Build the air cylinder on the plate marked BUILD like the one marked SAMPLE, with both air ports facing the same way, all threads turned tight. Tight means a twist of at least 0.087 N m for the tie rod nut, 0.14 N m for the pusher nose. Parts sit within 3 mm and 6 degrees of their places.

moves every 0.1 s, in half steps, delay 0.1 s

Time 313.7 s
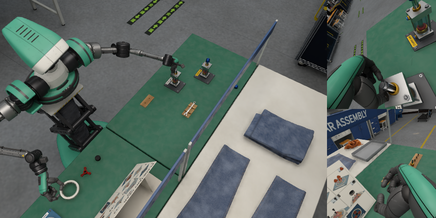C557 R383827338572567481475500403006t517532606i518562608m507543574r491540566l478539559e273798394 L526862569500600500460500408001t518467606i519445608m506457574r490460566l478461560e437825579

Lt501493497i501505496m500500498r500500498l501500498
L499500498t501489494i502509493m500500497r500500497
Lt501488494i502511493m500500497l501500497
L500500500500514500500t501488494i502513493m500500497r500500497
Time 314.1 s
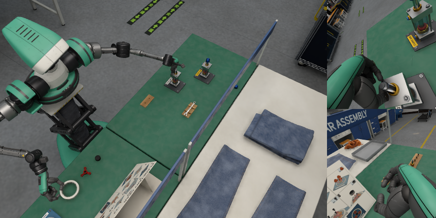C557 R383826338572567481475500403006t517532606i518562608m507543574r491540566l478539559e273798394 L526862569500600500460500408000t518466606i519445608m507457572r490460564l479461558e437825579

L504502500500534500500t502492496i501510495m500500497r500500497l501500498
L504502500500552500500t502496498i500506497m500500497l501500498e476480550
L504504500498566501500t502494497i500507496m500500497r500499497l500500498
L504504500499574503500t502495498m500500497l500500498
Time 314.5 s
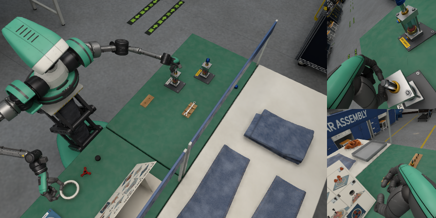C557 R383826338572567482475500403006t517532606i518562608m507543574r491540566l478539559e273798394 L527862569500600500441500420000t516465606i520446608m507457568r490460561l479461556e434823585

L504504498501578502500m500500497r500499497l500500498
L504506498500582500500t503493497i502508496m500500497l500499498
L501506497498586501500t503492496i502509495m500499498r500499498l500499498
L500506496498584501500t503491495i502510494m500499498e485426528
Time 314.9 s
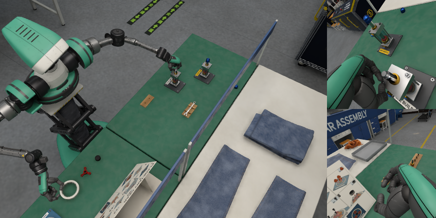C557 R383826339572567482475500403006t517532606i518562608m507543574r491540566l478539559e274797394 L528862569500600500404500473000t517465606i520445608m507457564r490459558l478460553e426808600

L500506496500580500500t502490495i501512492m500499499r500499499l500499499
L500504496500578500500t503489494i501513491m500499499r500499499l500499499
L501504497500574500500
L501504497500568500500i501513492r500499499
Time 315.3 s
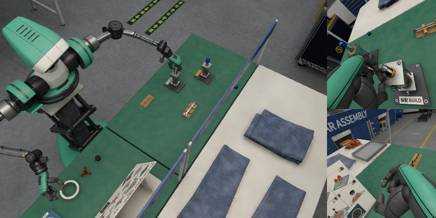C557 R383827338572567481475500403006t517532606i518562608m507543574r491540566l478539559e273797394 L528862569500600501405499532000t517465606i520445608m507455563r490458556l478459551e426807601

L499504498500562500500
L499504498500548500500
L498504496500526500500
hold
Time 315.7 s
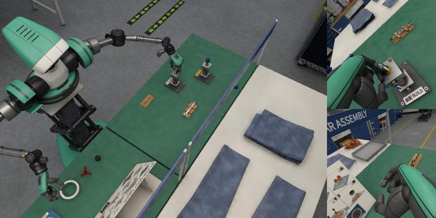C557 R383827338572567481475500403006t517532606i518562608m507543574r491540566l478539559e273797394 L529862568501600500425500567000t517465606i520445608m507455563r490457556l478458551e429816595

L497504499
hold
Lt502494497i500508495
L497500499t500499500i500501500
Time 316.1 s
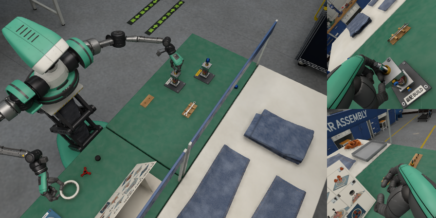C557 R383826338572567481475500403006t517532606i518562608m507543574r491540566l478539559e273797394 L529862568501600500426501568000t517465606i520445608m507455563r490457556l478458551e429816595

L498498501501486502500t500501500i500499500
L497494504501460502500t500502500i501498500
L497490504500438500500t500503500i500497500e475436540
L496492502500428500500t500503500i500497500e484412531
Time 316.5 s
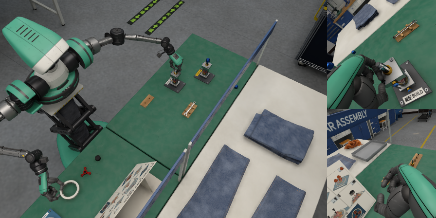C557 R384826338572567481475500403006t517532606i518562608m507543574r491540566l478539559e273797394 L528861569500600501411499546003t517467606i520443608m507455563r490457556l478458551e426809600

L495496498498424501500t500503500i499494500m500501504r500502502l500501501e497426513
L496500497498418501500t501501500m500502507r500502506l501502505
L499498503500414500500i499497499m500502507r500501505l500501504
L500498504499408498500i499499499m500500506r500501503l500501503
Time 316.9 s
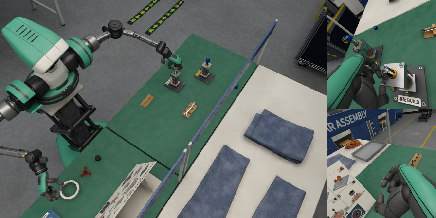C557 R383827338572567481475500403006t517532606i518562608m507543574r491540566l478539559e273797394 L527861569499600501401499488007t517469606i519438608m507457569r490459560l478460555e426805601

L499498503499402498500m500500505r500500505l500500502
L497502499500404500500i499500500
L497504495500408500500r500500504l501500502
L496506493501418502500
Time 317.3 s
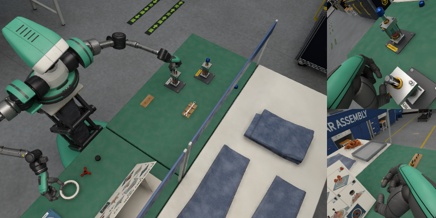C557 R383826338572567481475500403006t517532606i518562608m507543574r491540566l478539559e274797394 L527861570501600499432500426007t518469606i518437608m507457574r490460565l478460557e432821589

L495510494501430502500l500500502
L495508496501458502500l500500502
L498504496501484502500
hold
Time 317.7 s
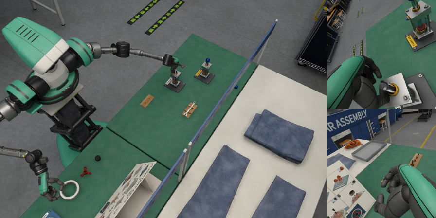C557 R384827338572567481475500403006t517532606i518562608m507543574r491540566l478539559e273797394 L527863569500600500460500408007t518469606i518437608m507457574r490460566l478460559e437825579

hold
Lt500498500i500502500
Lt500495500i501505500
hold
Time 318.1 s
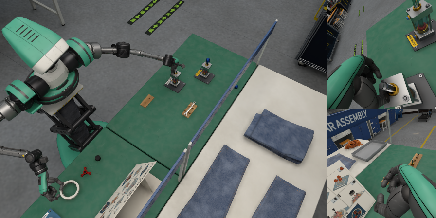C557 R383827338572567481475500403006t517532606i518562608m507543574r491540566l478539559e273797394 L526863569500600500460500408004t518467606i518439608m507457574r490460566l478460559e437825578

Li501505500
Lt500503500i500505500
Lt500503500i500505500
Lt500500499i500501499
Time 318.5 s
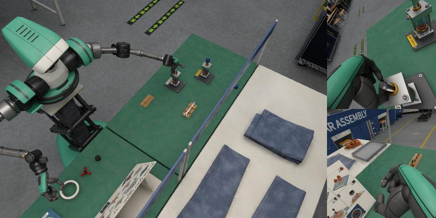C557 R383827338572567481475500403006t517532606i518562608m507543574r491540566l478539559e273797394 L526863569500600500460500408002t518467606i519445608m507457574r490460566l478460559e437825578

Lt500496499i500502498m500500499r500500499l501500499
L499498498500504500500m500500497r500500497l501500497
L500500500500522500500t500496499i500503499
L503500501500544500500m500500497r500500497
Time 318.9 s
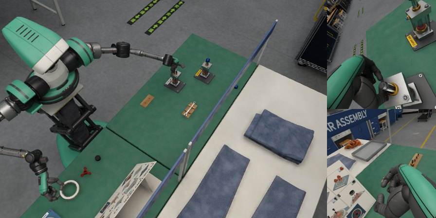C557 R383827338572567481475500403006t517532606i518562608m507543574r491540566l478539559e273797394 L526862569500600500454500411000t517466606i519445607m507457571r490460563l479460557e436825580

L503502501500558500500t501496499i501505498m500500497r500500497l500500498
L503502501500568500500t501495498i501506497m500500497l500500498e469468563
L503502501500576500500t501494498m500500497r500499497l500500498
L503502501500580500500t501493497i501507496m500500497l500499498
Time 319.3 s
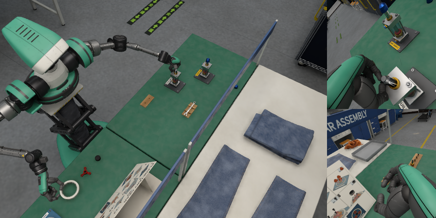C557 R383827338572567482475500403006t517532606i518562608m507543574r491540566l478539559e273797394 L527862569500600500422500438000t517466606i519445608m507457568r491460561l479460555e432821590

L502504499499584503500m500499498
L501504497499586503500t501492497i502508496r499499499e482418536
L500504496498582501500t501492496i502509495
L501502497497578499500t502492496
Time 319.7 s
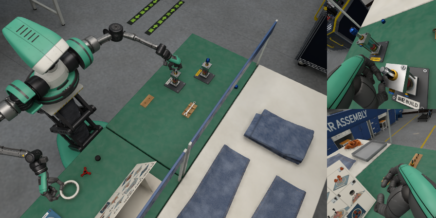C557 R383827339572567481475500403006t517532606i518562608m507543574r491540566l478539559e274798394 L528862569499600501400499503000t516464606i519444608m507456566r490459559l479459553e426803601

L501502497499576498500t502492496i501511494m500500499r500499499l500500499
L502502499500572500500
L500502500500566500500t503490495i502511493r500499499
L500502500500558500500
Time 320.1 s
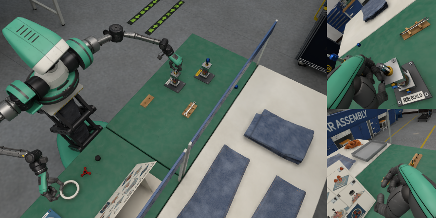C557 R383827338572567481475500403006t517532606i518562608m507543574r491540566l478539559e273798394 L528862568500600501413499549000t517465606i519445608m507456565r490458558l478459552e426808600

L499504498500538500500t502489494i502512493m500499499r500500499l500499499
L499504498498516501500
hold
hold
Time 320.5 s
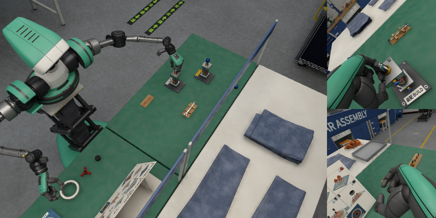C557 R384826339572567481475500403006t517532606i518562608m507543574r491540566l478539559e273798394 L529862568501600500426501567000t518465606i522445608m507455564r490458557l478458552e429816595

L495502498t501490494m500500499r500499499
L495498498503496501500t500496498i499505497
L494494501503474501500t500501500i500499500m500500501r500501500
L494490501501448502500m500500501r500501501
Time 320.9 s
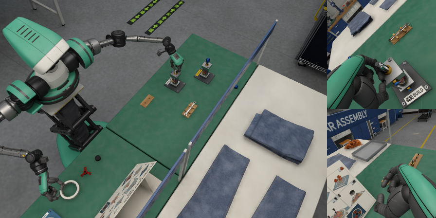C557 R384827338572567481475500403006t517532606i518562608m507543574r491540566l478539559e273798394 L529862568500600500423500564000t518465607i522445608m507455563r490457556l478458551e429815595

L494490501500430500500t500503500i500498500e478414536
L496494500499424498500t500504500i500497499
L496500497500422500500t500504500i499493500m500501505r500501504l500500503
L497502499498416501500t500502500i499494500m500500506l501502505e502534495
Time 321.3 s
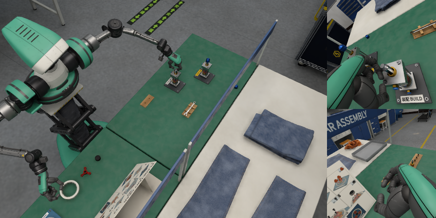C557 R383826339572567481475500403006t517532606i518562608m507543574r491540566l478539559e273797394 L527860569500600501402500518004t518468606i522442608m507455564r490458557l478458552e425799602

L500500504500410500500i498496500m499500506l500501503
L501496502502404499500i498499500m499501505r500500502l501502504
L497500499502402499500i498500500m500501504r500500502
L497500495500408500500i498500500l501501503
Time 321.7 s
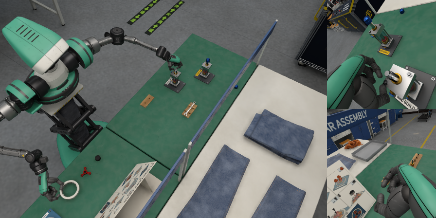C557 R383826339572567481475500403006t517532606i518562608m507543574r491540566l478539559e274797394 L527861570500600500417500444007t518469606i519437608m506456573r490459562l479461557e429817594

L495504494500416500500r500500502
L495508494502424499500r500500502l500500502
L497508495503446501500r500500502
L497504495501474502500r500500502
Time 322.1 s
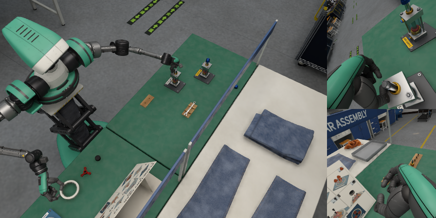C557 R383827338572567481475500403006t517532606i518562608m507543574r491540566l478539559e273797394 L526862569501600500454500411007t518469606i518437608m507456574r490459564l479461559e435824583

hold
Lr500501501
hold
Lt500495500i501505500
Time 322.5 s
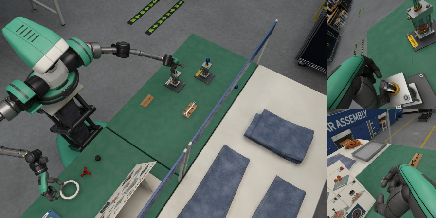C557 R383826338572567481475500403006t517532606i518562608m507543574r491540566l478539559e273797394 L526862569500600500460500408007t518469606i518437608m507456574r490460566l479461560e437825579

hold
Li501505500
Lt499499500i500505500
Lt500503500i500505500
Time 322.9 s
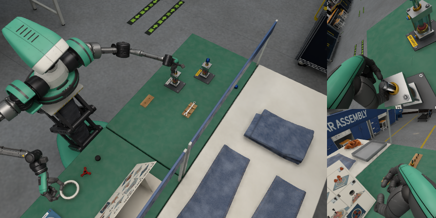C557 R383827338572567481475500403006t517532606i518562608m507543574r491540566l478539559e273797394 L526862568500600500460500408001t518465606i519442608m507456574r490460566l479461560e437825579

Li500505500
Lt500500499i500502498
Lt500496498i501503497m500500499r500499498l500500498
Lt500495498i501503497m500500497r500500497
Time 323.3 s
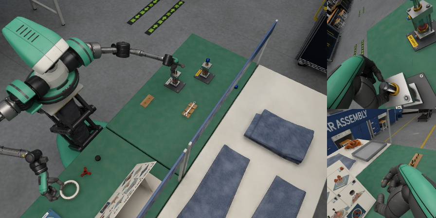C557 R383826339572567481475500403006t517532606i518562608m507543574r491540566l478539559e273797394 L526862569500600500460500408000t518466606i519446607m507456574r490460566l479461559e437825579

Ll501500497
L502500499500512500500t501496499i501505498m500500497r500500497
L504500500498536501500t501495498i501506497m500500497l500499498
L507502501498554501500t501494498l500499498e475480553
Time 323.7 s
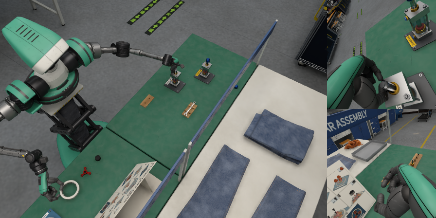C557 R383827338572567481475500403006t517532606i518562608m507543574r491540566l478539559e273797394 L526862569500600500454500411000t517465606i519445608m507456570r490460562l479461557e437825580

L506502499500566500500t501493497i501507496m500500498r500499498
L504504500500572500500
L504504498500578500500t502492496i502508496m500500498r499499498l500499498
L504504498501582502500
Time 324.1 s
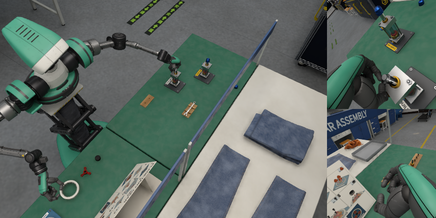C557 R383826339572567482475500403006t517532606i518562608m507543574r491540566l478539559e273798394 L527862569500600500413500451000t517465606i519445608m507456568r490459560l479460555e429816595

L503504496501586502500t502490495i502509495m500500498r500499498
L502504495498584501500
L501502493498580501500t503490495i500511494m500499498r500499498l500500499
L500502496500578500500
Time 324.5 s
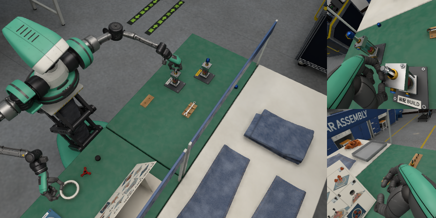C557 R383826339572567481475500403006t517532606i518562608m507543574r491540566l478539559e273798394 L528862569499600500401499512000t516465606i522445608m507456566r490458558l478459553e425804601

L499502498500574500500t504489494i500512493m500499498l500500499
L500502500500568500500t504487493r500499499l500499499
L502504499500562500500
L499504498500548500500
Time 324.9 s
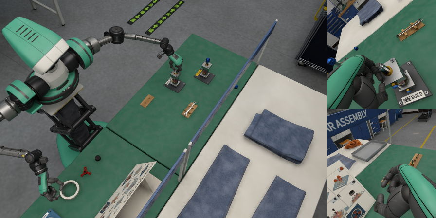C557 R383827338572567481475500403006t517532606i518562608m507543574r491540566l478539559e273798394 L528862568500600501420500559000t518465606i519445608m507455564r490457557l478458552e428814597

L499504498500524500500
hold
hold
L498502501t502489494i502510494m500500499r500500499l500500499
L498498501501496502500t501496498i501504498
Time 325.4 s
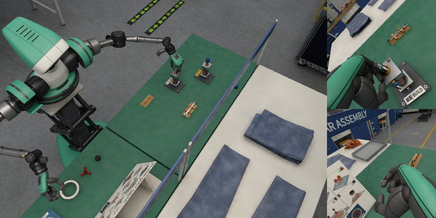C557 R383826338572567481475500403006t517532606i518562608m507543574r491540566l478539559e273798394 L528862568501600500426500568000t517465606i519445608m507455564r490457557l478458552e429816595

L497494504501472502500t500501500i500499500m500500501r500500501l500500501
L498490505500444500500m500500501r500500501l500500501e475446540
L496490505500430500500t500503500i500498500e481418537
L495492498500424500500t500504500i499497500e490414521
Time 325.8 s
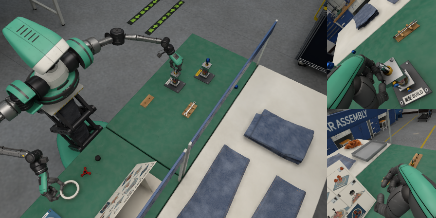C557 R384826338572567481475500403006t517532606i518562608m507543574r491540566l478539559e273797394 L528861569500600501411499545001t518466606i519444608m507455564r490457557l478458552e426806601

L495500496500420500500t500504500i499493500m500501505r500501502l500500501e498456505
L500500500500416500500t500501500m500501507r500503504l501502503
L500500504499410498500m500501507r500501504
L499498503499404498500m499500505l501503504
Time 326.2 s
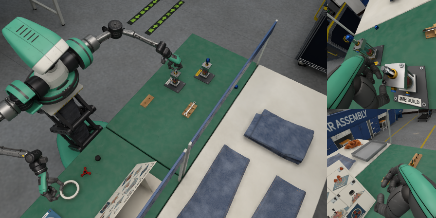C557 R383827338572567481475500403006t517532606i518562608m507543574r491540566l478539559e273798394 L527861569499600501400499494007t517469606i518439608m507456568r490458559l478458553e426803601

L496500502500404500500m499500504r500500502
L496502497500408500500r500500502l501501503
L495506496500414500500
L496508493501424502500r500500502
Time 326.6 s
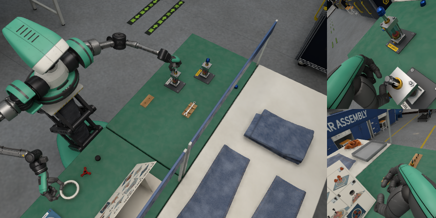C557 R383826339572567481475500403006t517532606i518562608m507543574r491540566l478539559e273798394 L527861570500600499427500431007t518469606i518437608m506456574r490459562l479461557e431820591

L496508493501446502500r500500502l500500501
L495504496501474502500l500500501
L497502499r500501501
Lr500501501
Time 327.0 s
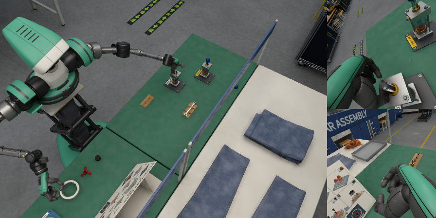C557 R384827338572567481475500403006t517532606i518562608m507543574r491540566l478539559e273798394 L526862568500600500460500408007t517469606i518437608m506456574r490459565l479461559e437825579

hold
Lt500495500i501506499
hold
hold
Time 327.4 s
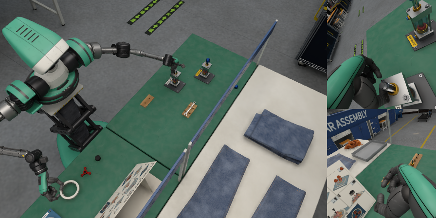C557 R383827338572567481475500403006t517532606i518562608m507543574r491540566l478539559e273798394 L526862568500600500460500408006t518468606i518438608m506456574r490460566l479461559e438825579

Lt500501500i500505500
Lt500503500
Li500505500
Lt500499499i500501499
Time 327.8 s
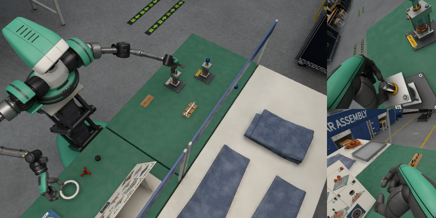C557 R383826338572567481475500403006t517532606i518562608m507543574r491540566l478539559e273798394 L526862568500600500460500408001t517467606i519444608m506456574r490460566l479461559e438825579

Lt501496498i501503498m500500498r500500499l500499499
Lm500500497r500500498l500499498
Lt501496498i501504498r500500497
L502500499500512500500t500495498i500505497m500500497l500500498
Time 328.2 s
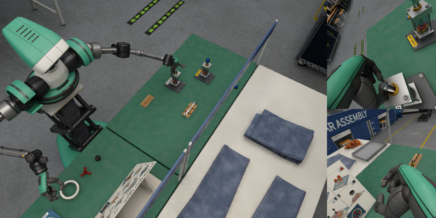C557 R383826338572567481475500403006t517532606i518562608m507543574r491540566l478539559e273798394 L526862569500600500460500408000t518466606i519445608m506456572r490460564l479460558e437825579

L503502501500534500500t500494498i501506497r500499498l500500498e483486538
L504504503500554500500m500500497r500499498
L504504503500566500500t501493497i501507496r500499498l501499498
L503504501500572500500m500500498r499499498
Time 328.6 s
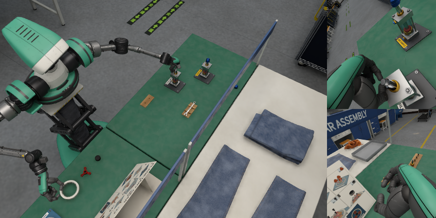C557 R383827338572567481475500403006t517532606i518562608m507543574r491540566l478539559e273798394 L527862569500600500430500428000t516465606i519445608m506456568r490459561l478460555e432821589

L504504500500578500500t502492496i501508496m500500498r499499498l500499498
L502504499499584503500
L502504499499586503500t503490496i502509496m500499498r500500498
L501504497498584501500
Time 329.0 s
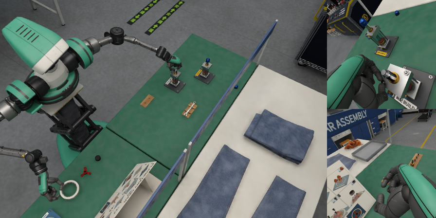C557 R383826339572567482475500403006t517532606i518562608m507543574r491540566l478539559e273798394 L528862569499600500402499481000t517465606i519445608m506456566r490458559l478459554e426808600

L500504496499582498500t502489495i502510495l501500499
L500502496499578498500i501511493m500500499r500499498
L501502497500572500500t503489494i501512493m500500498l500499499
L502504499500568500500
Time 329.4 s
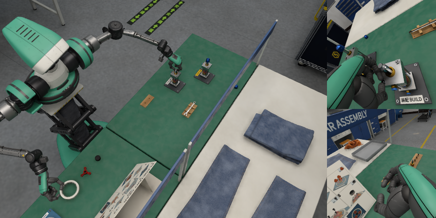C557 R383826339572567481475500403006t517532606i518562608m507543574r491540566l478539559e273798394 L528862569500600500405500532000t516464607i520444608m506455565r490458558l479459553e425803601

L502504499500564500500
L499504498500548500500t503488493r500499499l500500499
L499504498500524500500
hold
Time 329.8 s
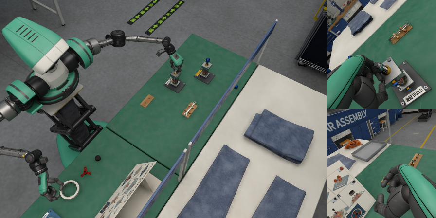C557 R383827338572567481475500403006t517532606i518562608m507543574r491540566l478539559e273798394 L528862568501600500426500567000t517465607i519445608m506455563r490457556l478458551e429816595

hold
hold
hold
L497502499t501494497i501506497
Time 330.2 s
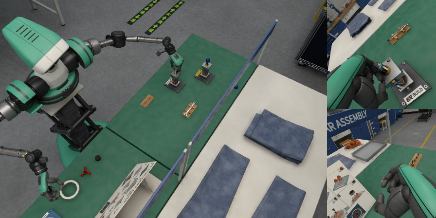C557 R383826338572567481475500403006t517532606i518562608m507543574r491540566l478539559e273798394 L528862568501600500426500568000t517465607i519445608m506455563r490457556l478458551e429816595

L498498501501496502500t500499500i500501500
L499494503501472502500t500501500i500499500
L497490504500446500500t500502500i500498500e477444539
L495490503500430500500t500503500i500497500e479416538
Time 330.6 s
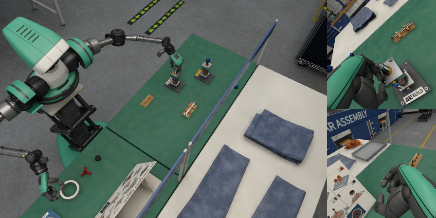C557 R384827338572567481475500403006t517532606i518562608m507543574r491540566l478539559e273798394 L528861569500600501414499551001t517465607i519444608m506455563r490457556l478458551e427810599

L495494498498424501500t500505500i499494500m500500502r500501502l500500501e492414520
L496500497498420501500t500503500i499494500m500501506r500502503l501502503
L500500500500416500500m500500506r500502506l501502505e502520495
L499500503499410498500m500500506l500501503
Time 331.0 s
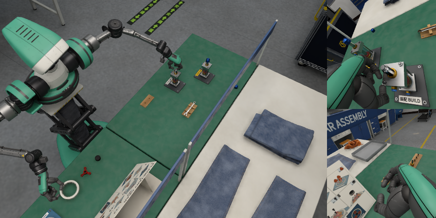C557 R383827338572567481475500403006t517532606i518562608m507543574r491540566l478539559e273798394 L527861569499600501400499494007t517469607i518438608m506456568r490459560l478460554e426802601

L501496502499404498500m500500505r500500504l500500502
L496500502500402500500m500501504r500500502l500500502
L495504496500406500500m500500502r500500502
L497506495503416501500m500500502r500500502
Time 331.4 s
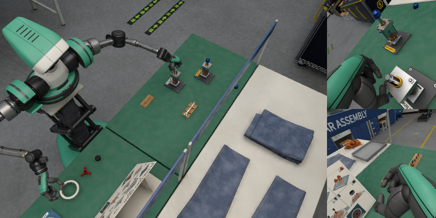C557 R383826339572567481475500403006t517532606i518562608m507543574r491540566l478539559e273798394 L527861570500600499422500437008t517469607i518437608m506457573r490459563l478460557e429815595

L496510493501426502500l501500502
L495508494501446502500m500500501r500501501
L495504496501474502500r500501501
Lr500501501l500500501
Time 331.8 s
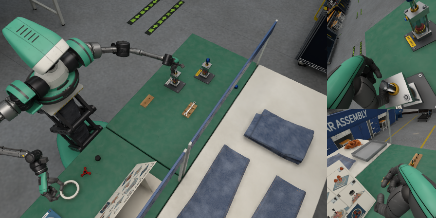C557 R384827338572567481475500403006t517532606i518562608m507543574r491540566l478539559e273798394 L526862569500600500459500409008t517469607i518437608m506457574r490459565l479461559e437824580

hold
L500500500
Lt501495500i501506500
hold
Li501506500
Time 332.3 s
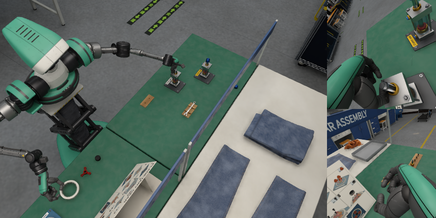C557 R383827338572567481475500403006t517532606i518562608m507543574r491540566l478539559e273798394 L526862569499600500460500408006t517469607i518438608m506457574r490460566l478461559e437824579

Lt500501500i501506500
Lt500503499i501506499
Lt500502499i500503499
Lt500497498i500504497m500500499r500500499l501500499
